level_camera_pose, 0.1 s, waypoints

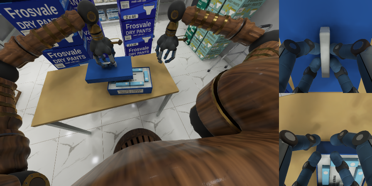R 177 474 565, 0 100 0, -65 0 -76, 34, tips 0 -27 179, 27 0 178, 0 27 179, -26 0 179. L -216 456 503, 1 100 3, 78 1 -63, 24, tips 0 21 178, 22 -1 178, 1 -22 178, -22 1 178. Base. Camera 666, 0 87 50, 100 0 0
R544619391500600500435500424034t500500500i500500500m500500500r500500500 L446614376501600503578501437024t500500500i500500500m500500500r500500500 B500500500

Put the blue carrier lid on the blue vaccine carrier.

R550618394500600501435501424034t500501500r499499500 L464612372501600503578501438009t500486493i481505489m499521489r519496489 B500499500
